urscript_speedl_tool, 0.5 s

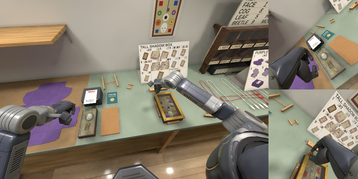R 153 539 480, 0 100 1, -16 -1 99, 1, tips 15 36 124, 16 60 126, 7 45 62, -11 42 56, -22 42 51. L -309 475 249, 0 100 0, 2 0 -100, 9, tips 18 -30 107, 18 -64 108, 7 -44 74, -10 -40 66, -22 -39 59. Base. Camera 618, 0 74 68, 100 0 0

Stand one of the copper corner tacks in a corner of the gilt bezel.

speedl(in_tool([0.002, 0.000, 0.021, 0.00, 0.02, 0.00]), a=5) # right
rq_move(255) # right
set_thumb([0.000, 0.000, 0.000]) # right
set_index([0.000, 0.000, 0.000]) # right
set_middle([0.000, 0.000, 0.000]) # right
set_ring([0.000, 0.000, 0.000]) # right
set_little([0.000, 0.000, 0.000]) # right
speedl(in_tool([0.000, 0.000, 0.000, 0.00, 0.00, 0.00]), a=5) # left
rq_move(231) # left
set_thumb([0.000, 0.000, 0.000]) # left
set_index([0.000, 0.000, 0.000]) # left
set_middle([0.000, 0.000, 0.000]) # left
set_ring([0.000, 0.000, 0.000]) # left
set_little([0.000, 0.000, 0.000]) # left
set_base([0.000, 0.000, 0.000])
